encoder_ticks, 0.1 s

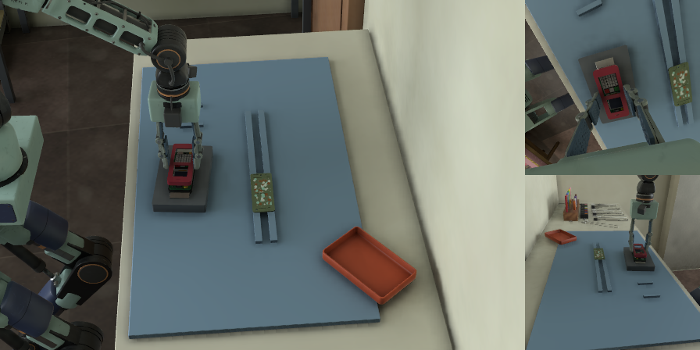R joints 34 13 32 113 -8 56 -85, 441 -39 80, 0 1 -100, 100 -6 0, 49. Torso joints 259. Camera 611 -1369 1319, 0 72 -70, 100 -2 -2
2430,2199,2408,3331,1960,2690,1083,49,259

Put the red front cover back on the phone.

2428,2197,2406,3333,1956,2687,1090,39,259
